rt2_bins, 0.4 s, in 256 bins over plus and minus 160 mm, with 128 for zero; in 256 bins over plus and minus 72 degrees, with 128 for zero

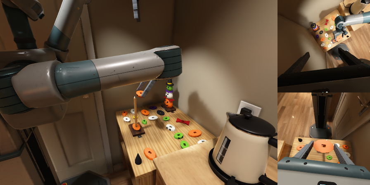R 540 -9 288, -57 8 -81, 15 99 0, 90. L 612 181 713, 6 -3 -100, -48 -88 0, 128. Base. Camera 253 -659 577, 36 85 -38, 92 -40 -3

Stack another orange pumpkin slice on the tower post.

0 115 136 126 128 128 130 90 128 128 128 128 128 128 0 128 128 128
